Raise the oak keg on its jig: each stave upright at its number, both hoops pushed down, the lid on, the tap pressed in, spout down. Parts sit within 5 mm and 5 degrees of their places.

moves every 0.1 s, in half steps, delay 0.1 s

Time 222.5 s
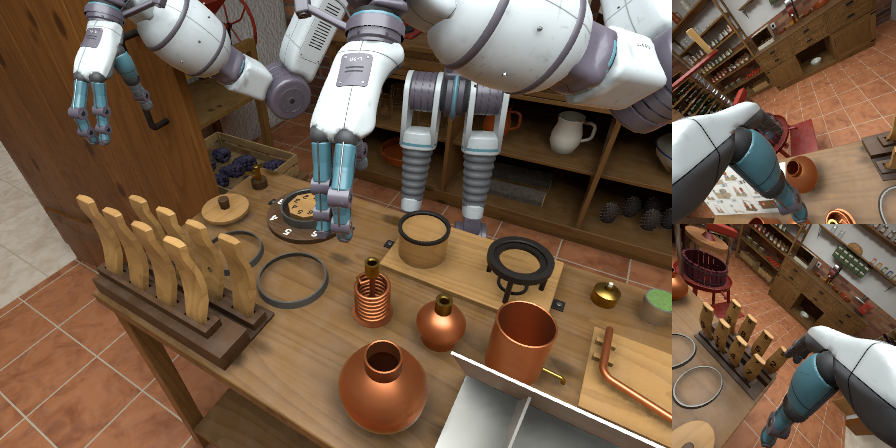C539 R391585442501600500473501404119t521486652i530630654m506630655e458606517 L498575360500600500526500597119t521513652i530370654m506370654e612564400

hold
B501503500
B503509500
B505518500
B507525500
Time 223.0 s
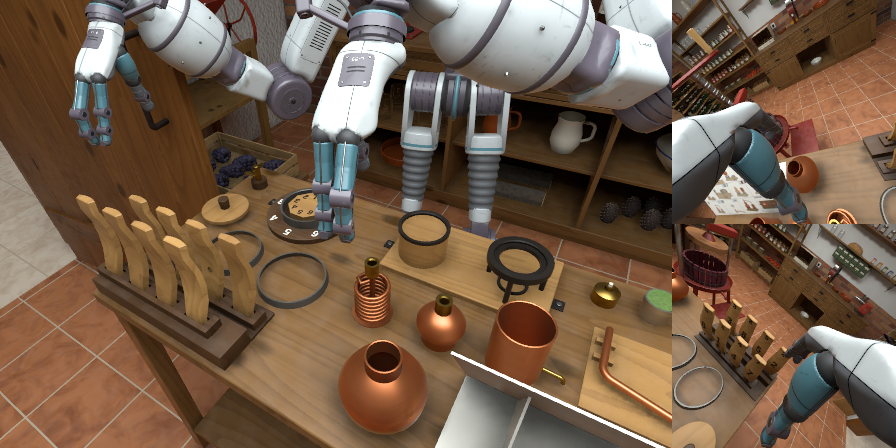C539 R392585441501600500473500404119t521486652i530630654m506630655e459606516 L499575359500600499526500597119t521513652i530370654m506370654e613564399

B509529501
B508527501
B506522500
B504513500
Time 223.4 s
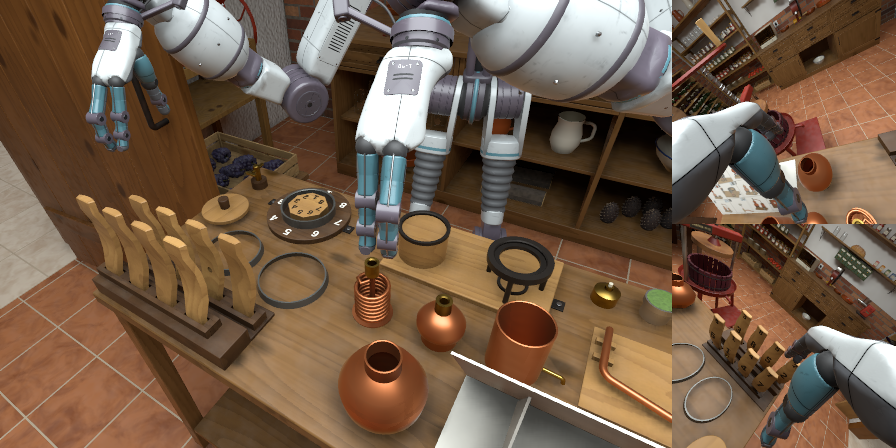C539 R404585433500600501473501404119t521486652i530630654m506630655e469606510 L511575352500600500526500597119t521513652i530370654m506370654e623564393

hold
hold
hold
hold
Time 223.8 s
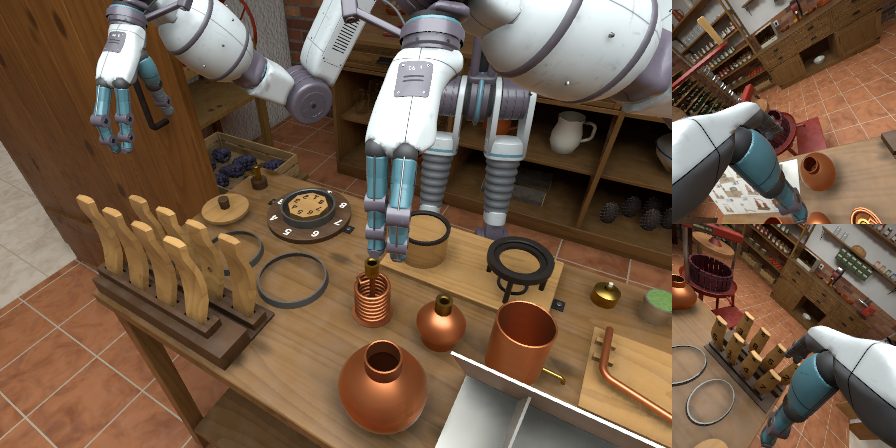C539 R405585433500600500473501404119t521486652i530630654m506630655e472606508 L512575351500600500526500597119t521513652i530370654m506370654e626564392

hold
hold
hold
hold
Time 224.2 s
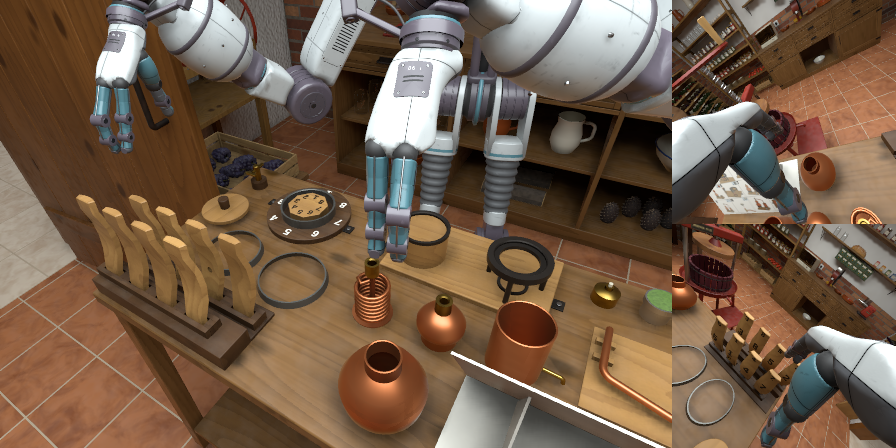C539 R405585433500600500473500404119t521486652i530630654m506630655e472606508 L512575351500600500526500597119t521513652i530370654m506370654e626564392

hold
hold
R513500489t500501500i500499500m500499500e494498515 L516502504500502500500t500499500i500501500m500501500
R527500473500498500500t500504501i500496501m500495500e486494534 L533506510500506500500t500496501i500504501m500505500
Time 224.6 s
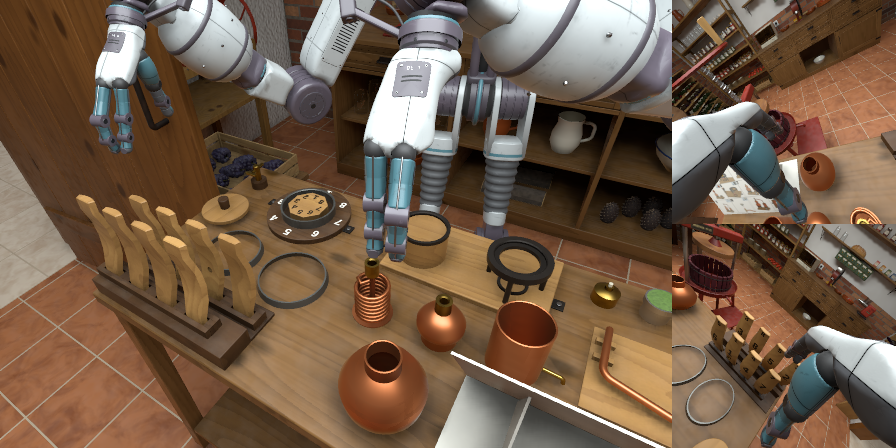C539 R405585433501600500473500404119t521486652i530629654m506630655e472606508 L512575351500600500526500597119t521513652i530371654m506370654e626564392

R550500452500496500500t500508501i500493501m500492500e478492542 L563512519500510500500t500493501i500507501m500508500
R572502431498494500500t500510501i500491501m500490500e492498515 L590514529500514500500t500490501i500509501m500510500
R590504416498492500500t500510500i500490500m500490500e515508479 L611520535500518500500t500489500i500510500m500510500
R596502406496492499500t500510500i500490500m500489500e530512452 L619520536502520500500t500490500i500510500m500511500
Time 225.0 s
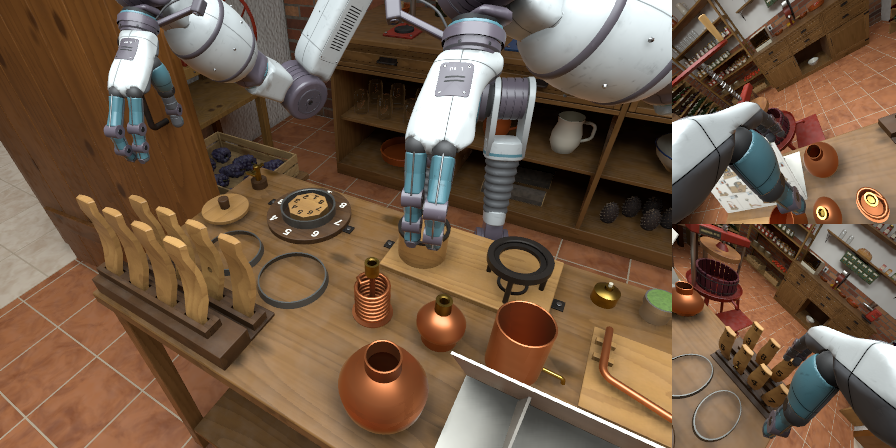C539 R416586421500600500476500403103t522496653i530620655m506620654e469605514 L526578356500600499534501594103t522504653i530380655m506380654e639567393

R597502404496494499500t500510500i500490500m500489500e533512446 L623522537502520500500t500490500i500510500m500511500
R596506406498494500500t500511500i500490500m500489500e534510444 L622524539502520500500t500490500i500510500m500511500
R594502407498492501500t500511500i500490500m500490500e532508442 L620520539502520500500t500489500i500510500m500511500
R594502407496492499500t500511500i500490500m500490500e535506440 L620520539502520499500t500489500i500510500m500511500
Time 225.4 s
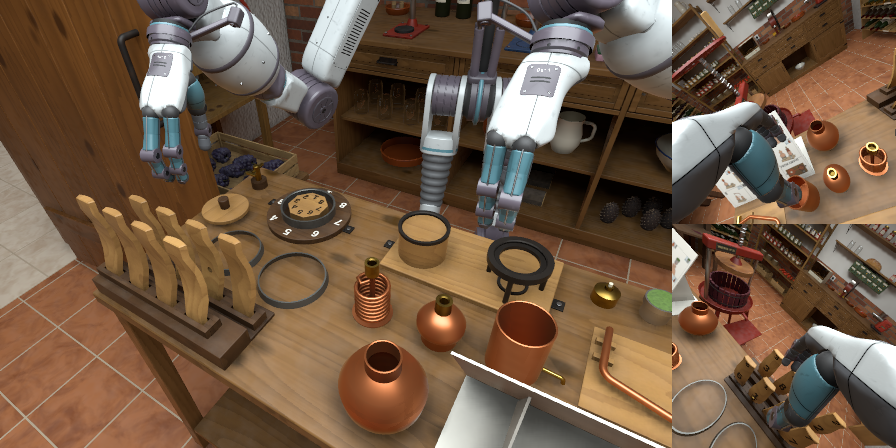C539 R436586401500600499481499402077t522510653i530606655m506606654e475607503 L551582364500600499547501588077t522491653i530394655m506394654e668569401

R594504407496492499500t500510500i500490500m500489500e537504439 L622524541502520499500t500490500i500510500m500511500
R594502407496492499500t500509500i500489500m500489500e539500437 L622522539502520500500t500491500i500511500m500510500
R596502408498492500500t500509500i500489500m500489500e539498437 L622522539502520500500t500491500i500511500m500510500
R596504408498492500500t500509500i500489500m500489500e541496438 L622522539502518499500t500491500i500511500m500510500
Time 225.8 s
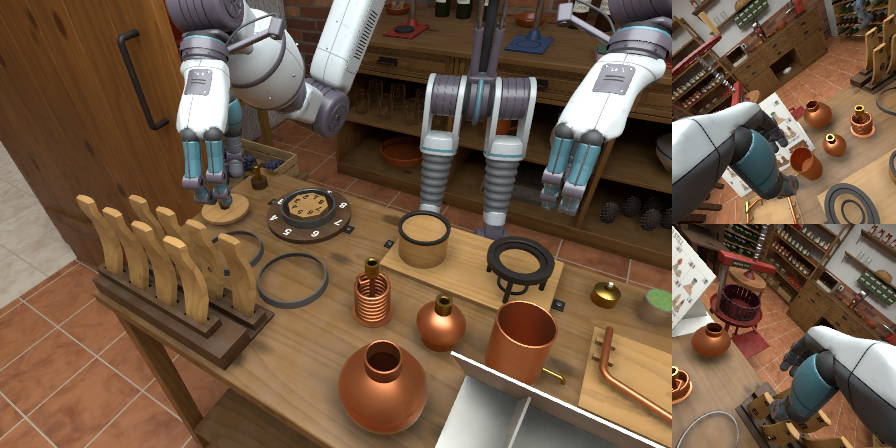C539 R455587382501600497487497401051t521522653i530593655m506592655e482607490 L576587372500600499559501580051t522478653i530407655m506408655e698564414

R594502407496492501500t500509500i500494500m500495500e542496436 L614520537502518499500t500491500i500506500m500506500
R594502407496494501500t500509500i500494500m500495500e543492438 L601516532502516500500t500491500i500506500m500505500
R594506407498494500500t500502499i500495499e514484450 L575514522502512500500t500498499i500505499m500502499
R594502405496492499500t501515496i500486496m500492498e504476450 L548506513502508500500t501485496i500514496m500507498
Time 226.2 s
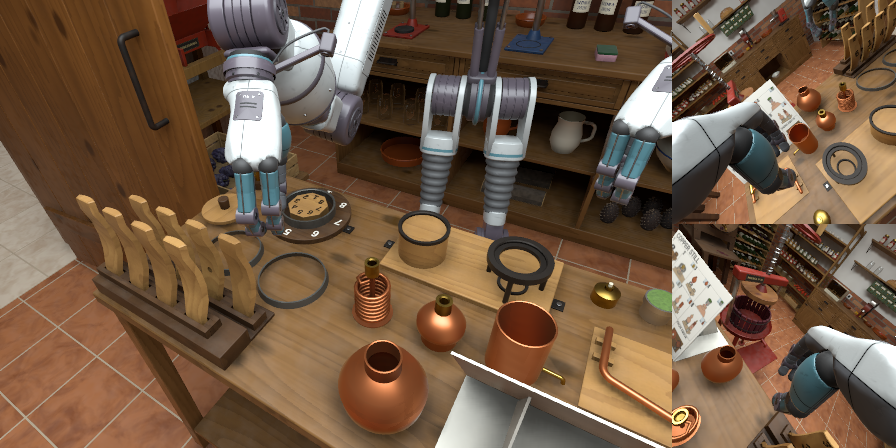C539 R476587363501600496491496400031t522533653i530583655m506584655e491606477 L598591380501600499569500573031t522468653i530417655m506417655e724550431

R592506407496492499500t500501500i500499500m500498500e488472454 L521506505502504500500t500499500i500501500m500502500
R592506407496492499500t500504500i500498500m500498500e500472449 Lt500498500i500501500
R592502407496492499500t501512497i500493498m500495499e493464445 L500500498t501488497i500506498m500504499
R596504406496492499500t500497501i500502501m500501500e497460442 Lt499502501i500497501m500500501
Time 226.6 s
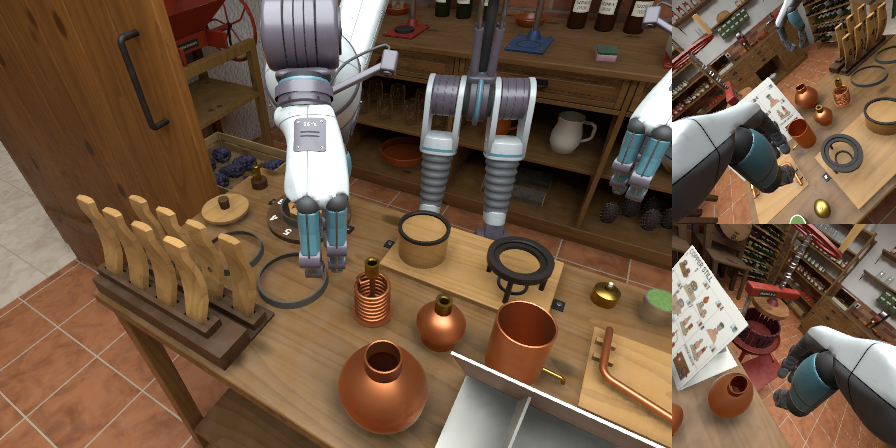C539 R495588343500600495497495400020t522538652i530577654m506579654e490600466 L602591381500600500571500571021t522463652i530423654m506420654e731543436

R594504407496494499500t499494502i500506502e492454438 Lt499505502m500499501
R594502407496494499500i500508502e495450435
R594504407496492499500e493442433
R594504407496492499500e496436431
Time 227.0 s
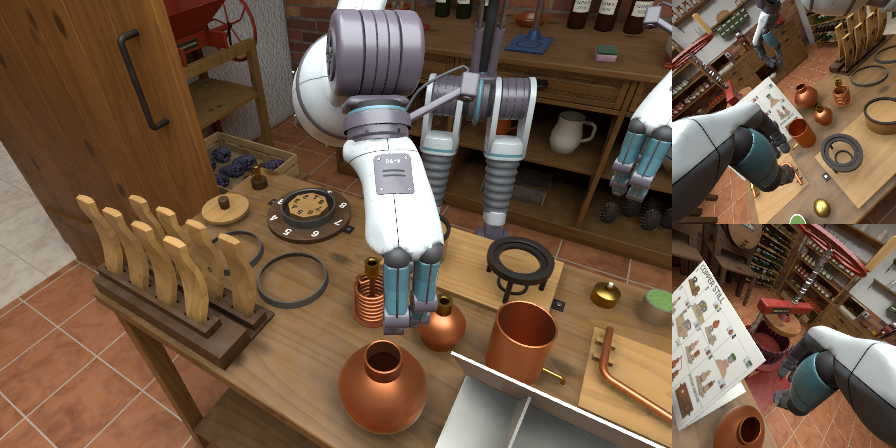C539 R515588324500600494502494400024t521536653i530580655m506580654e489590452 L603592381500600500571500571024t521464653i530420655m506420655e731543436

R589502412497492497500e493430433
R579504420497494497500e494430439
R557502442497496497500e502450455
R535498463e512474474
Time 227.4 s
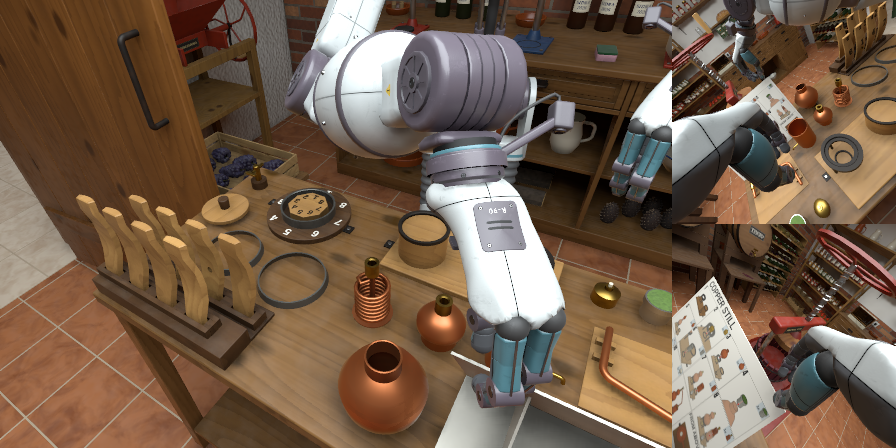C539 R533589306500600493507493400025t521535653i530581655m506581654e489576437 L603592381500600500571500571025t521464653i530419655m506420655e731543436

R514502483497498497500
hold
R498500501498500500500
R500500502
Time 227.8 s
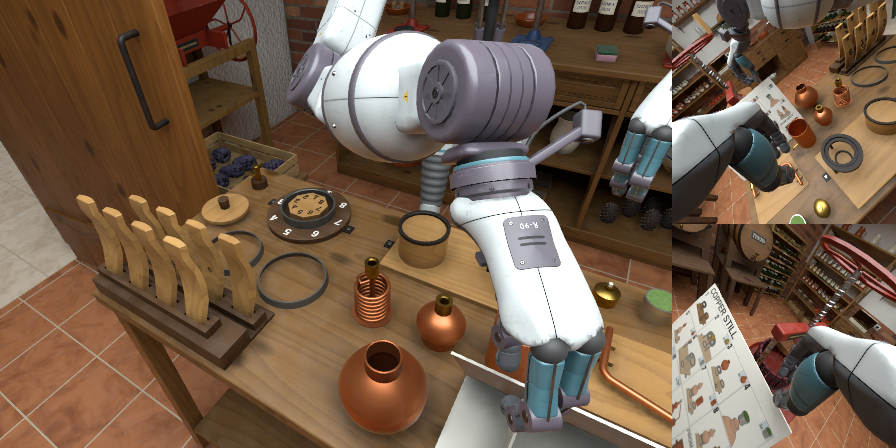C539 R536589303501600492508492401025t521535653i530581655m506581654e491572434 L603592381500600500571500571025t521464653i530419655m506420655e731543436

hold
hold
hold
B499500497
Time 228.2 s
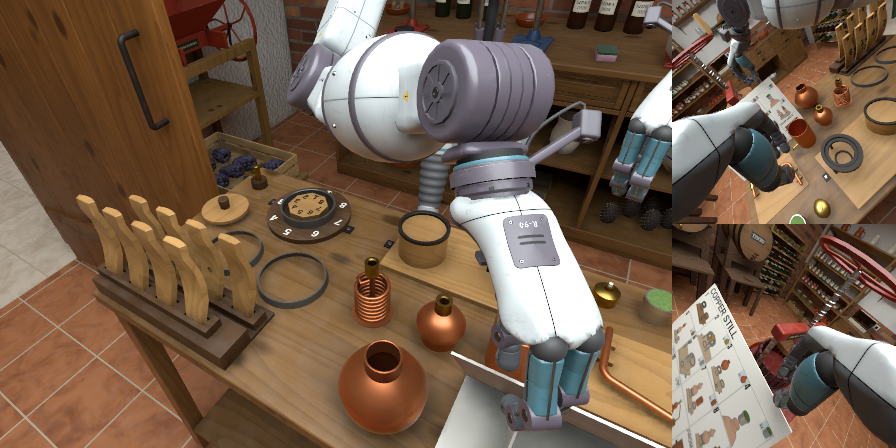C539 R536589303501600491508491401025t521535653i530581655m506581654e491572434 L603592381500600500571500571025t521464653i530419655m506420655e731543436

B497500488
B493500475
B489500461
B485500449
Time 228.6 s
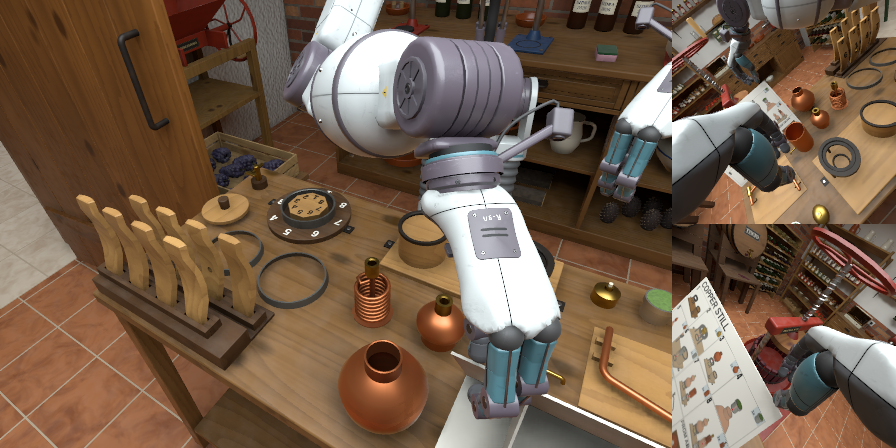C539 R527589307501600492503492400025t521535653i530581655m506581654e489572438 L597592381500600500574500568025t521464653i530419655m506420655e729543432

B482500438
B479500430
B478500424
B477500421
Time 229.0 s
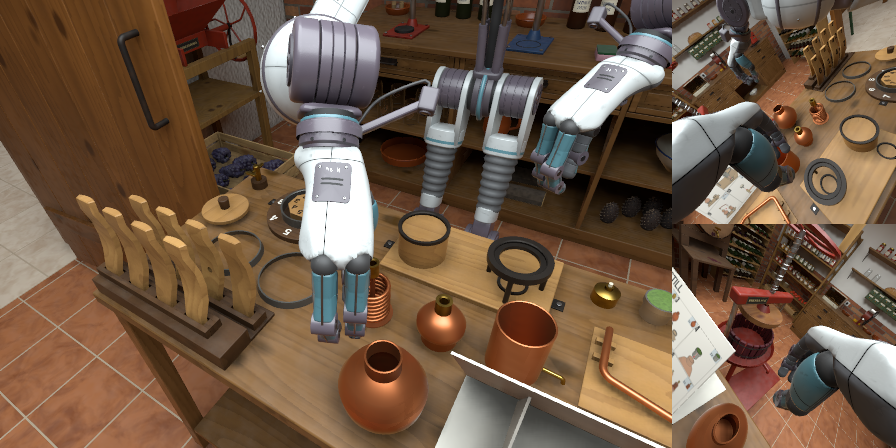C539 R493589328499600491485491401025t521535653i530581655m506581654e480572462 L576592389500600500585500553025t521464653i530419655m506420655e716543416

B477500421
B478500423
B479501427
B481501433
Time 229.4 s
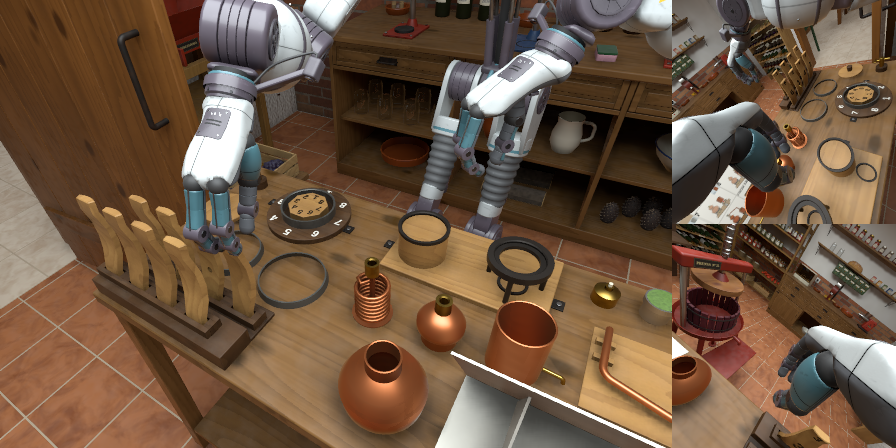C539 R458589362497600492463491407025t521535653i530581655m506581654e475572495 L552592403500600500595500533025t521464653i530419655m506420655e694543397

B483500442
B487500453
B490500466
B494500479
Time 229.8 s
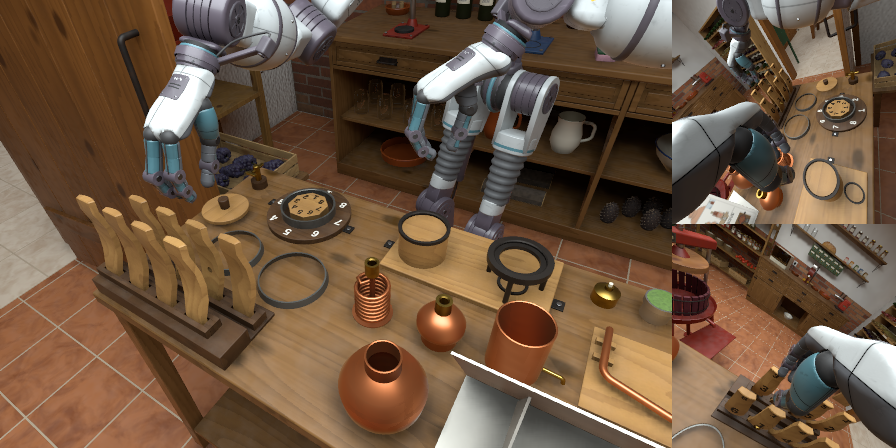C539 R438589390496600492449491414025t521535653i530581655m506581654e476573521 L537591415500600500599500517025t521464653i530419655m506420655e675543387

hold
hold
hold
hold
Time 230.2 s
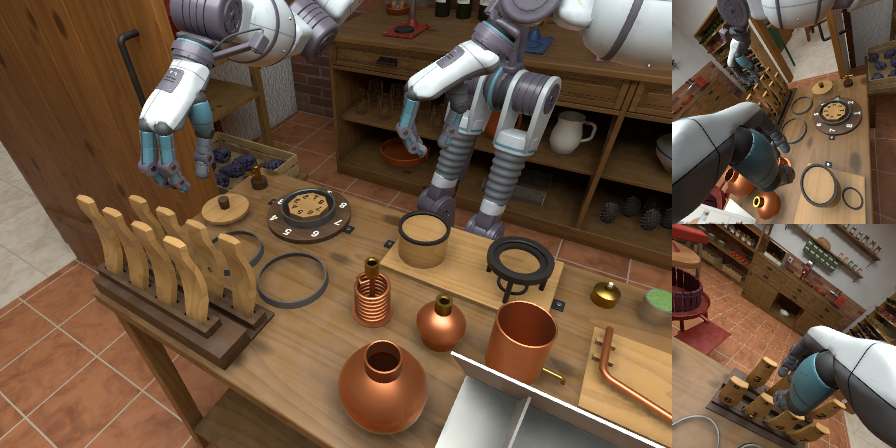C539 R436589394496600492447491416025t521535653i530581655m506581654e477572526 L535592417500600500599500515025t521464653i530419655m506420655e671543385

hold
hold
hold
L500500500
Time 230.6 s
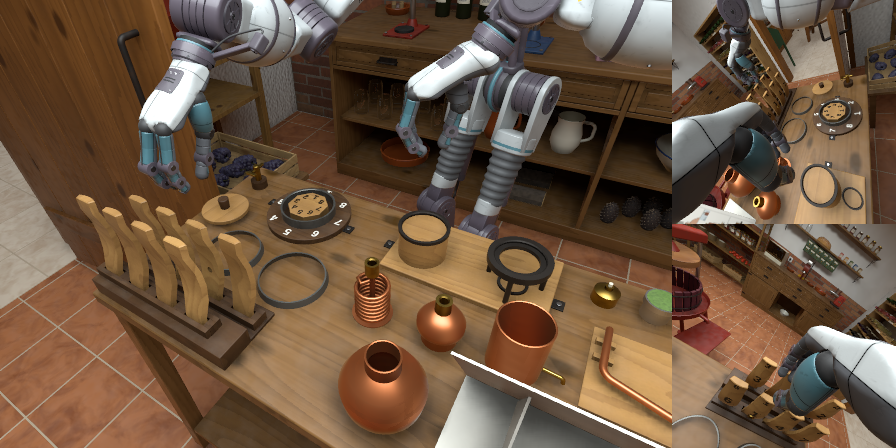C539 R435589394496600492447491416025t521535653i530581655m506581654e477572526 L535591417500600500599500515025t521464653i530419655m506420655e671543385

hold
hold
R496516499
R492534498
R489564495
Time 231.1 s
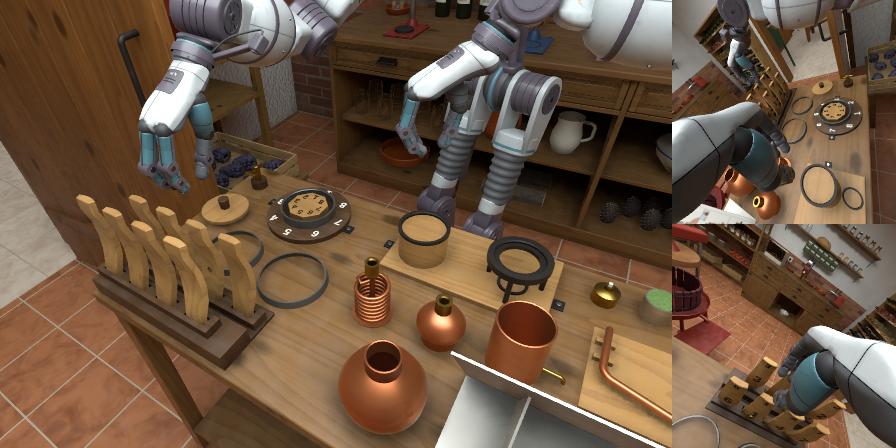C539 R435590394496600492447491416025t521535653i530581655m506581654e477573526 L535591417500600500599500515025t521464653i530419655m506420655e671543385

R485578492
R487572495
R492548498
R498522500500500502500
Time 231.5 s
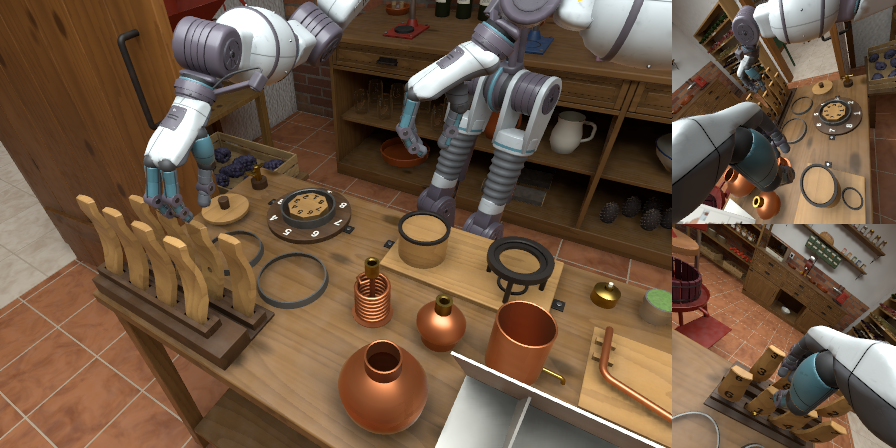C539 R433604393496600493447492415025t521535653i530581655m506581654e480576526 L535592417500600500599500515025t521464653i530419655m506420655e671543385

R500508500
R500500500
hold
hold
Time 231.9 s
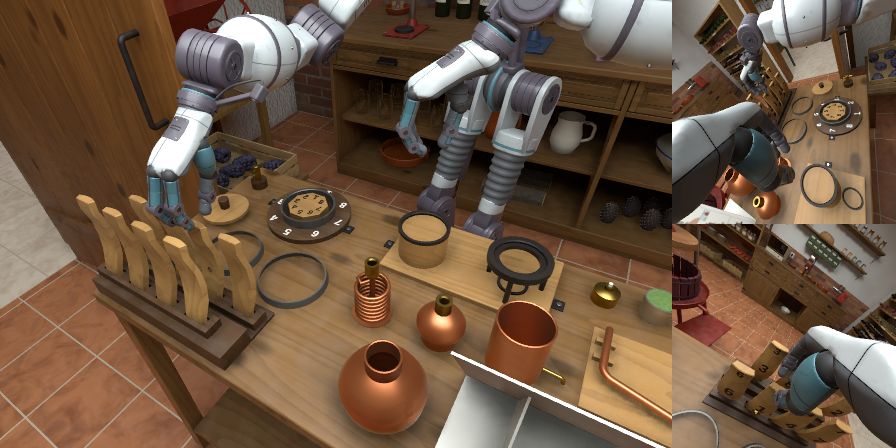C539 R432607393495600493447491415025t521535653i530581655m506581654e481577527 L535591417500600500599500515025t521464653i530419655m506420655e671543385

hold
R500500500
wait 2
R500508500t500503500i500497500m500497500
R500518498t501505499i500497499m500499500
R499528498t500502500i500498500
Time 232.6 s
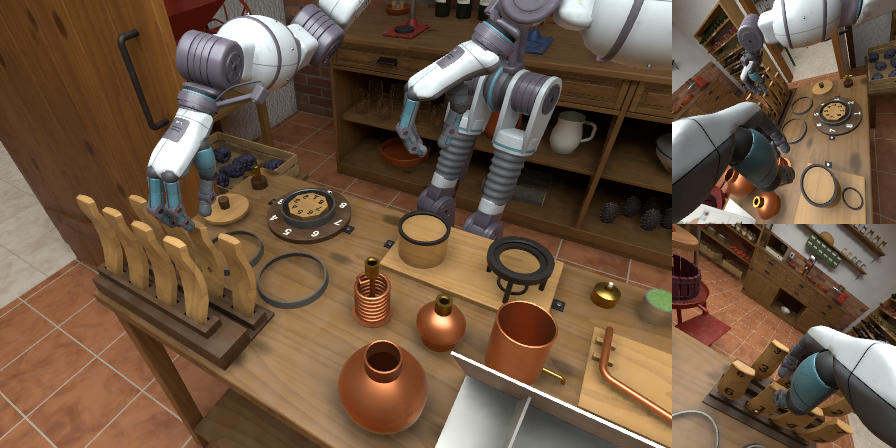C539 R432608393495600493447491415022t521537653i530579655m506579654e481577527 L535591417500600500599500515025t521464653i530419655m506420655e671543385

R499532498i500499500m500499500
R499530498
R500524498t500501500i500499500
R500512500t500505500i500495500m500496500
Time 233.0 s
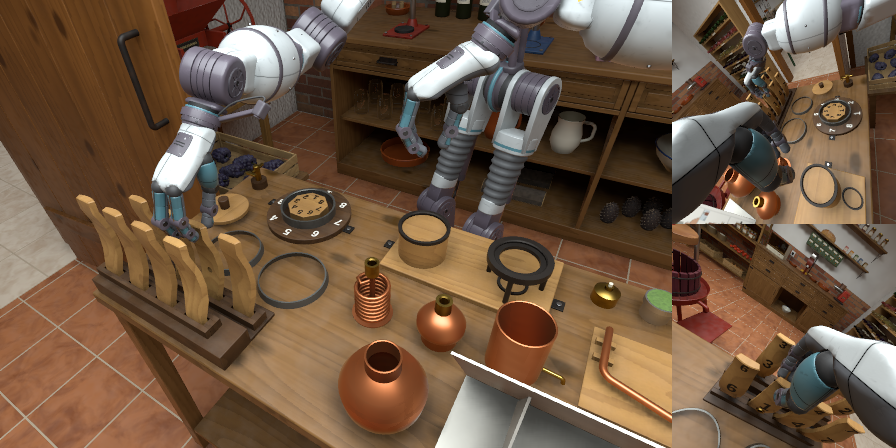C539 R432614392496600493447491415020t521538653i530578655m506578654e482579526 L535592417500600500599500515025t521464653i530419655m506420655e671543385

Rt500506500m500496500
Rt500505500i500495500m500496500
Rt500500499i500499500m500495500
Rt500502499i500498499m499500500
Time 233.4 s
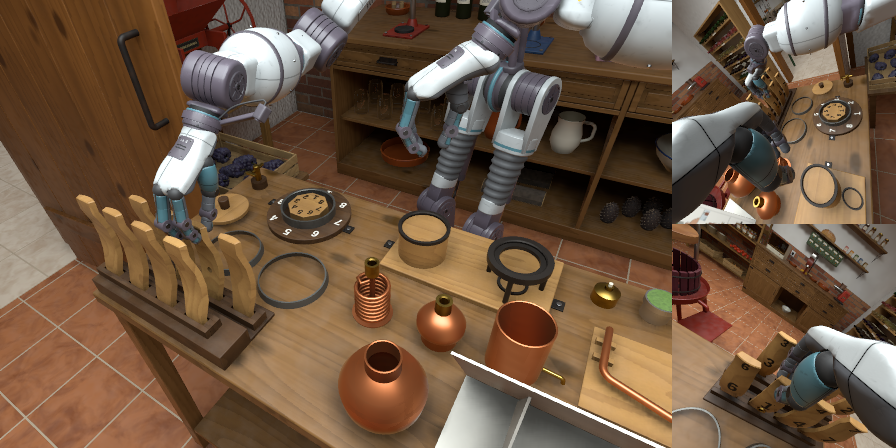C539 R432615392495600493447491415012t521542654i530574655m506574655e483579526 L535591417500600500599500515025t521464653i530419655m506420655e671543385

Rt501509497i500495498m500499499
Rt501516496i500491497m500498498
R500498500t502518495i500489497m501495498
R500484500
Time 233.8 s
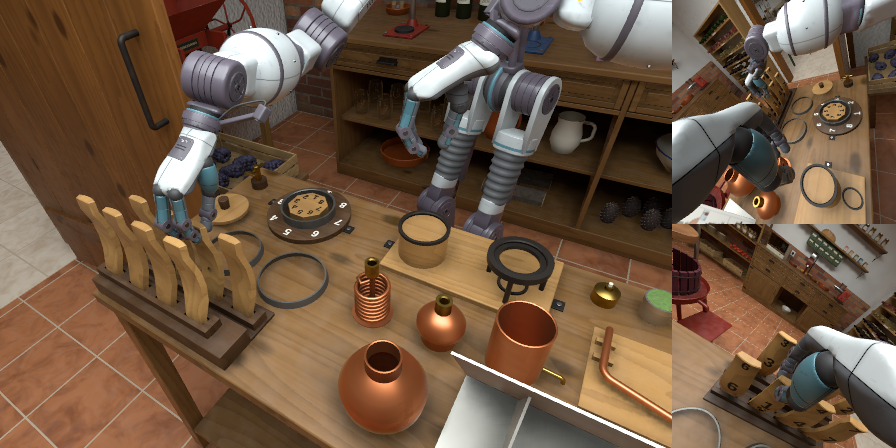C539 R432615392495600493447491415010t522544653i530573655m506574654e483579527 L535592417500600500599500515025t521464653i530419655m506420655e671543385

R503468505t501516495i499489496
R515450524i499489496
R532446549
R549464577502500499500e489526573
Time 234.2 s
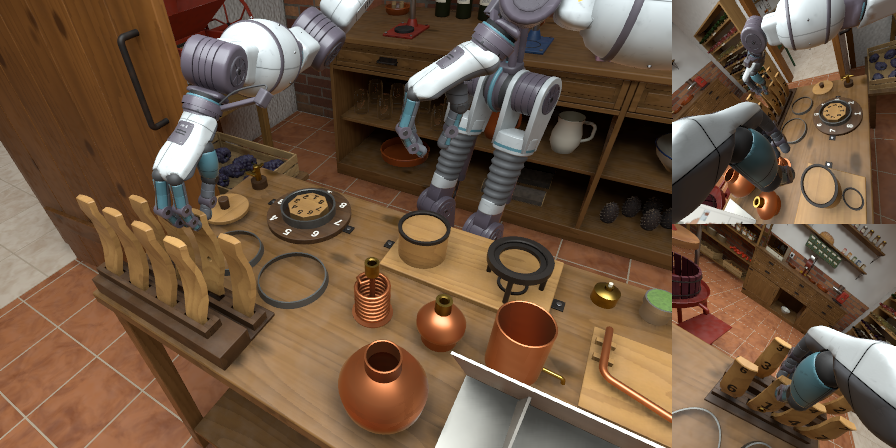C539 R434608395495600492447491416010t521544653i529573655m506574654e482579528 L535592417500600500599500515025t521464653i530419655m506420655e671543385

R563484597505500497500
R570502611
R572502612
R572502612505500497500
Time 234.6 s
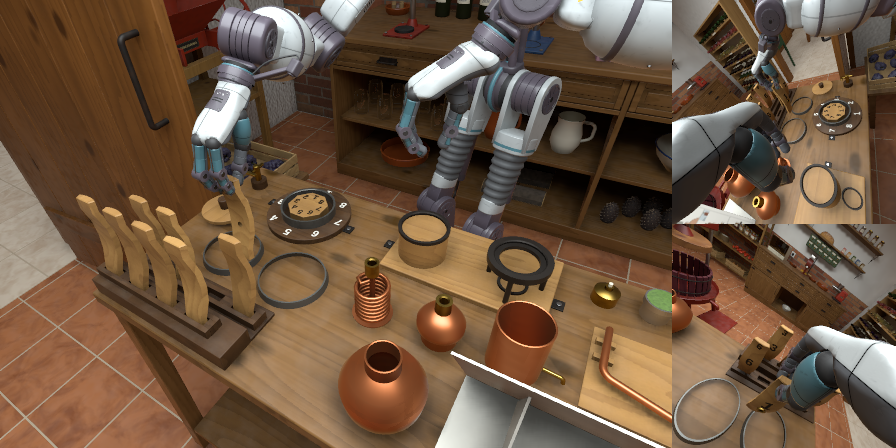C539 R447605415496600494447492416010t521544653i529573655m506574654e481586546 L535592417500600500599500515025t521464653i530419655m506420655e671543385

R573502610505500495500
R573502610505498495500
R572502612505498495500
R572502612e513512600
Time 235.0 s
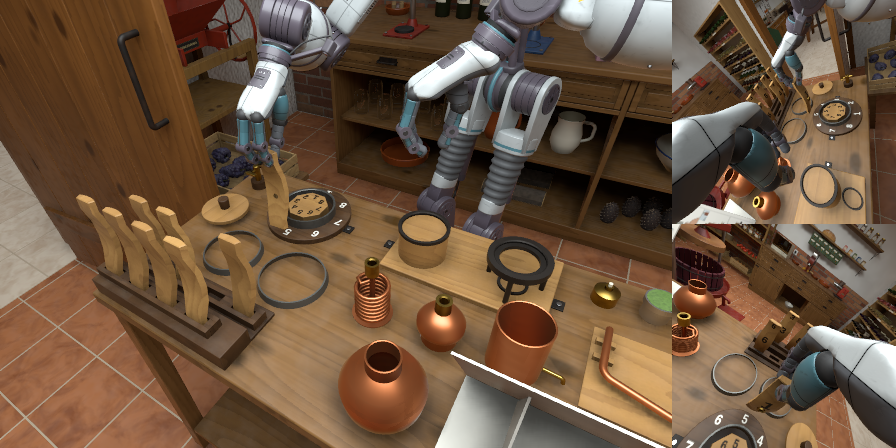C539 R461605438497600495447494415010t521544653i529573655m506574654e485594567 L535592417500600500599500515025t521464653i530419655m506420655e671543385

R573502610505500497500e516506598
R568502604505500497500
R562500595505500497500
R545504570505500495500
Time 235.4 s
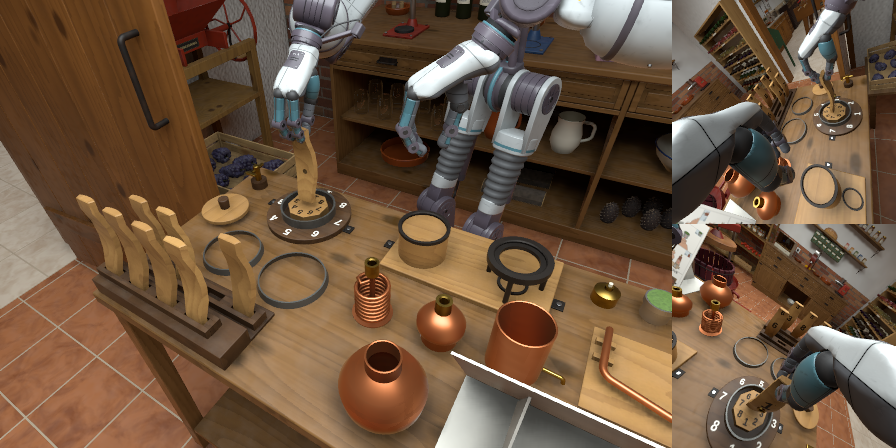C539 R475605460498600497447496415010t521544653i529573655m506574654e488596588 L535591417500600500599500515025t521464653i530419655m506420655e671543385

R527502541
R512500519
R506502508
hold
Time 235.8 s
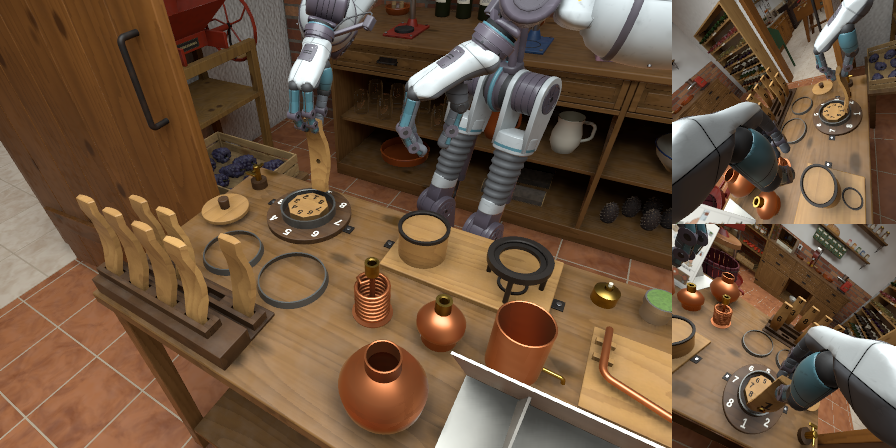C539 R481605468499600498447498415010t521544653i529573655m506574654e491596597 L535591417500600500599500515025t521464653i530419655m506420655e671543385

hold
hold
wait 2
R500508498500502500500
R500516498t503516495m500494497
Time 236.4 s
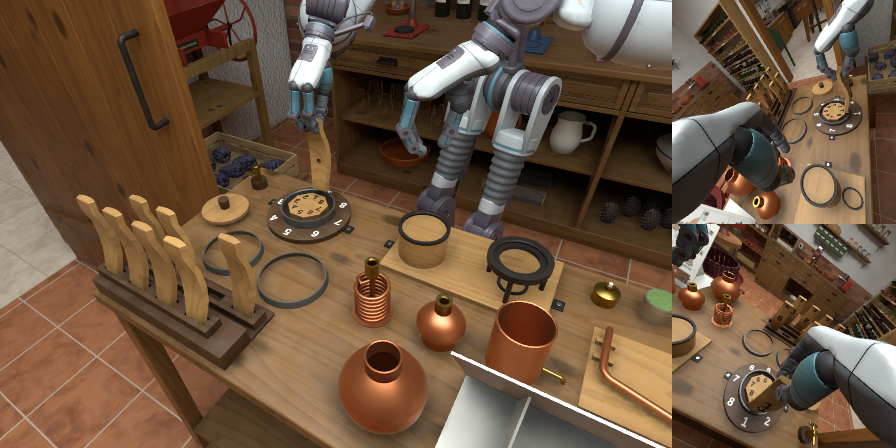C539 R481605468500600499447499415010t521544653i529573655m506574654e491596597 L535591417500600500599500515025t521464653i530419655m506420655e671543385

R500518498500502502500
R498514500
R500510500
hold
